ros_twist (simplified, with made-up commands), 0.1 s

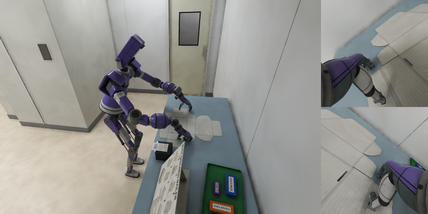R 615 -271 5, -11 0 -99, 99 2 -11, 30, tips 16 16 107, 16 78 107, 6 43 74, -10 40 66. L 583 162 25, -12 0 -99, -99 -3 12, 90, tips 15 6 124, 21 -100 125, 4 -99 125, -12 -100 122. Base. Camera 675 -1299 995, -19 82 -54, 98 20 -4

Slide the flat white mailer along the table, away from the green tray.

right_twist: {linear: {x: -0.004, y: 0.001, z: -0.021}, angular: {x: 0.00, y: 0.00, z: 0.00}}
right_gripper: {position: 0.030}
right_thumb: {thumb_x: 0.000, thumb_y: 0.000, thumb_z: 0.000}
right_index: {index_x: 0.000, index_y: 0.000, index_z: 0.000}
right_middle: {middle_x: 0.000, middle_y: 0.000, middle_z: 0.000}
right_ring: {ring_x: 0.000, ring_y: 0.000, ring_z: 0.000}
left_twist: {linear: {x: 0.000, y: -0.002, z: -0.020}, angular: {x: 0.00, y: 0.00, z: 0.00}}
left_gripper: {position: 0.090}
left_thumb: {thumb_x: 0.000, thumb_y: 0.000, thumb_z: 0.000}
left_index: {index_x: 0.000, index_y: 0.000, index_z: 0.000}
left_middle: {middle_x: 0.000, middle_y: 0.000, middle_z: 0.000}
left_ring: {ring_x: 0.000, ring_y: 0.000, ring_z: 0.000}
cmd_vel: {linear: {x: 0.000, y: 0.000}, angular: {z: 0.00}}
